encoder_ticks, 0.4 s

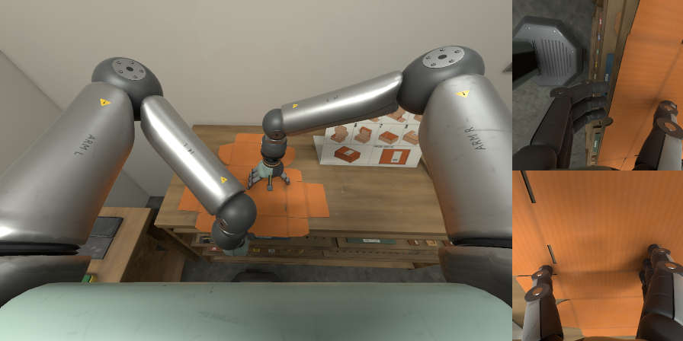R joints 104 14 -121 101 -59 3 86, 508 -49 16, 8 1 -100, 0 100 1, 126, tips 0 -80 143, 23 80 144, 0 77 146, -23 74 146. L joints 101 2 -121 139 -68 -22 43, 283 58 -3, 16 1 -99, 99 0 16, 74, tips 0 99 130, 23 7 134, 0 7 134, -23 7 134. Torso joints 738. Base. Head 0 53. Camera 128 0 597, 60 0 -80, 0 -100 0
3231,2203,668,3200,1374,2086,3030,126,0,-80,143,23,80,144,0,77,146,-23,74,146,3196,2067,670,3631,1277,1803,2535,74,0,99,130,23,7,134,0,7,134,-23,7,134,738,0,0,2048,2049,2648

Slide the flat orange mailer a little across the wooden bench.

3221,2192,659,3197,1371,2083,3029,123,0,-67,148,23,60,151,0,68,149,-23,74,147,3191,2077,660,3636,1280,1791,2528,75,0,99,131,23,7,134,0,7,134,-23,7,134,737,0,0,2048,2048,2648
